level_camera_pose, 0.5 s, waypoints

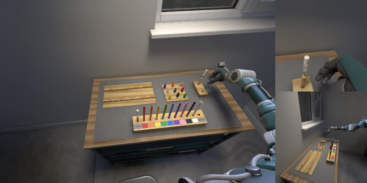R 465 586 546, -33 92 22, 52 -1 86, 26, tips 14 26 124, 23 67 126, 6 67 125, -10 40 66, -21 39 60. Base. Head -10 52. Camera 716, 0 79 61, 100 0 0
R616647386467592522552499586026t500500500i500500500m500500500r500500500l500500500 B500500500 E500500

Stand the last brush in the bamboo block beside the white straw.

R616652393478595523558494582026r500499500l500501499
